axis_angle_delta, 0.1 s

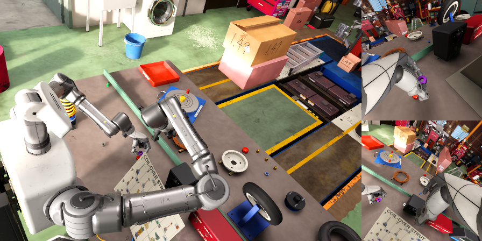R 538 -9 1276, 0 9 -100, 100 3 0, 30, tips 14 19 122, 16 82 123, 7 47 80, -11 43 71. L 585 180 913, -12 -35 -93, -95 32 0, 12, tips 16 -31 122, 18 -70 123, 7 -48 69, -11 -46 61. Base. Camera -42 -613 2171, 54 49 -68, 79 -58 21

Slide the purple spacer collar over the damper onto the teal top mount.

right rotation: -0.78 -0.55 -0.32 0.1; gripper: 3.0; thumb: 0.0 0.0 0.0; index: -0.1 0.0 0.0; middle: 0.0 0.0 -0.1; ring: 0.0 0.0 0.0
left position: -1.6 3.6 4.1; rotation: -0.06 0.07 1.00 3.1; gripper: 0.0; thumb: 0.0 -0.8 -0.2; index: 0.1 0.8 -0.3; middle: 0.0 0.0 0.0; ring: 0.0 0.0 0.0
base: 0.0 0.0 0.0
